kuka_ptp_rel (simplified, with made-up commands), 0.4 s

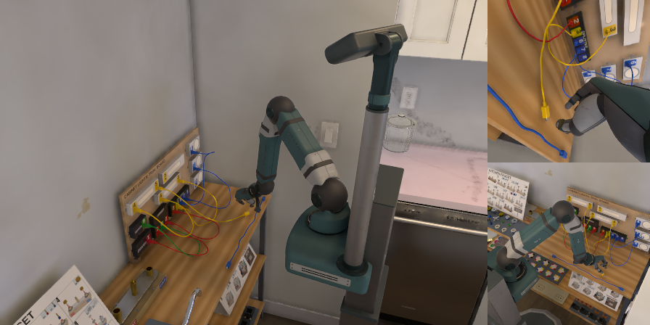R joints 34 48 125 -42 -43, 478 -296 908, 3 -52 -85, 100 -1 5, 15, tips 15 26 124, 15 68 125, 7 44 74. Torso joints 752. Camera -151 1131 1940, 36 -81 -47, -91 -41 0

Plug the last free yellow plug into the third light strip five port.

PTP_REL {A1 0.39, A2 2.51, A3 -1.19, A4 -1.71, A5 -1.37}
GRIP(15.3)
